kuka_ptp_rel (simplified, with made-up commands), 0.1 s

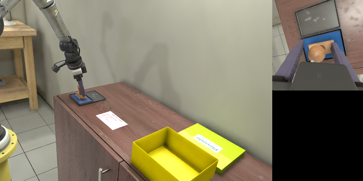R joints -30 18 31 95 -8 15 59, 431 241 858, 33 15 -93, -32 -91 -26, 57. Camera -17 -615 1294, 62 67 -41, 76 -64 10

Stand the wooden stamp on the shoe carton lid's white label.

PTP_REL {A1 -0.95, A2 0.27, A3 0.11, A4 -1.21, A5 -4.60, A6 2.62, A7 4.77}
GRIP(80.0)
